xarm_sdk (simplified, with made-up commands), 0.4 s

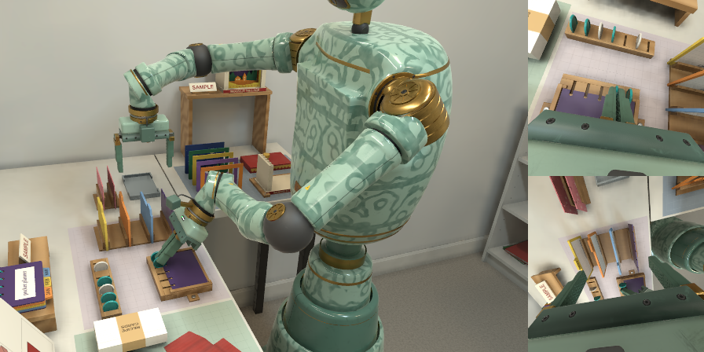R 494 -179 993, 0 0 -100, -100 -8 0, 110. L 484 10 842, 64 5 -77, 7 -100 0, 3. Base. Camera 629 980 1546, -33 -83 -44, -94 33 8
right.set_servo_cartesian([494.1, -179.1, 992.9, -180.0, -0.2, -85.5])
right.set_gripper_position(850)
left.set_servo_cartesian([484.3, 10.0, 841.6, -179.8, -39.7, 4.1])
left.set_gripper_position(25)
base.move(0.0, 0.0, 0.0)

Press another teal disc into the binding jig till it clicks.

right.set_servo_cartesian([494.1, -179.4, 992.8, -180.0, -0.2, -85.5])
left.set_servo_cartesian([488.0, 11.0, 829.4, -180.1, -39.7, 4.3])
left.set_gripper_position(2)
